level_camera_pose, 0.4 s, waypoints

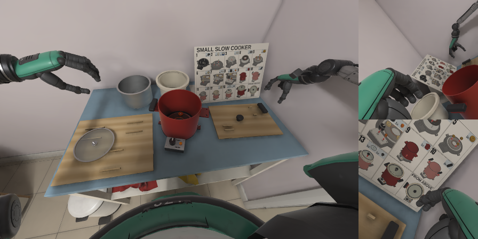R 487 395 480, 0 100 0, -11 0 99, 88, tips 15 -5 124, 24 98 125, 6 98 125, -10 40 66, -22 40 59. L -269 221 311, 51 81 29, -72 59 -38, 40, tips 15 -19 124, 20 -74 125, 4 -74 125, -12 -75 122, -27 -77 109. Base. Head -9 48. Camera 514, 1 79 62, 100 -1 0
R622599370500600500489500599088t500500500i500500500m500500500r500500500l500500500 L433555328551581529428559462040t500500500i500500500m500500500r500500500l500500500 B500500500 E500500

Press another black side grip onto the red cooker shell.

R622602370500600500489500599089 L433555328551581529429559462040t500501500i500501500
